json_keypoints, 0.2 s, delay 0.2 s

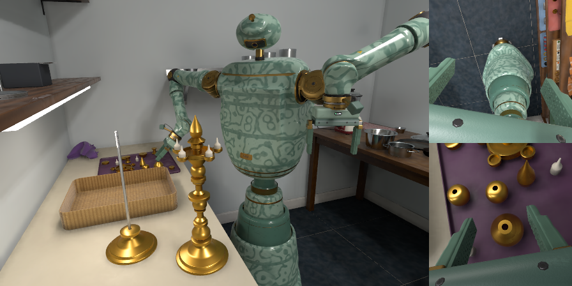R 229 -502 72, 58 -40 -71, -58 -82 -1, 65. L 256 365 284, -1 0 -100, 57 -82 0, 110. Base. Camera 1003 593 523, -71 -64 -28, -66 75 -3
{"right": {"points": [159.6, -454.6, 157.3, 253.4, -467.7, 72.2, 204.3, -537.3, 71.4]}, "left": {"points": [257.3, 365.2, 403.9, 293.4, 311.3, 283.8, 218.9, 417.9, 284.0]}, "base": [0.0, 0.0, 0.000]}

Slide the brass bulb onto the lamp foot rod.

{"right": {"points": [159.4, -456.0, 138.0, 253.1, -469.1, 52.8, 204.1, -538.7, 52.1]}, "left": {"points": [257.4, 365.3, 403.9, 293.5, 311.4, 283.8, 219.0, 417.9, 284.0]}, "base": [-0.1, 0.0, 0.000]}
